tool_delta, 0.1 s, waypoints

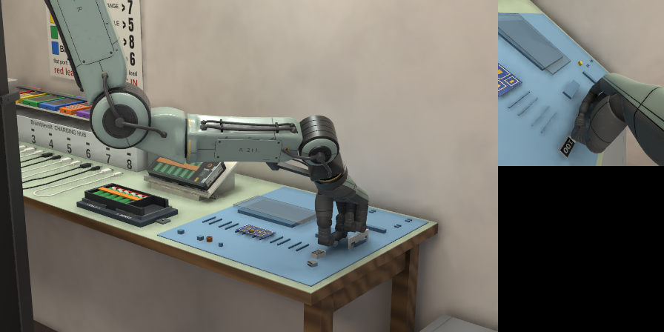R 167 590 1485, -3 100 -5, 57 6 82, 1, tips 23 41 128, 25 70 131, 8 53 84, -13 49 74. Camera 596, 0 28 96, 100 0 0

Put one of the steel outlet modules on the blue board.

R525494471500499480499t501509495i501491495m500500496r500500497
